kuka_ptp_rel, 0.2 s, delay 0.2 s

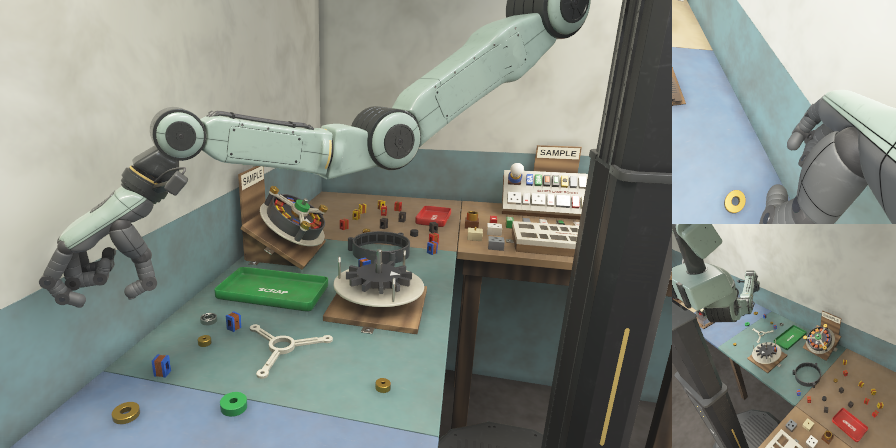R joints -40 52 49 1 -64 5, 681 543 195, -5 6 -100, 81 59 0, 30, tips 21 22 131, 21 91 132, 8 53 89, -13 48 79. Torso joints 701. Base. Camera 204 1029 512, 26 -91 -32, -96 -27 0

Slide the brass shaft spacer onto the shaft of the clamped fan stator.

PTP_REL {A1 -0.01, A2 0.10, A3 -0.14, A4 -0.01, A5 0.03, A6 0.01}
GRIP(31.0)
SET_torso({t1 -18.5})
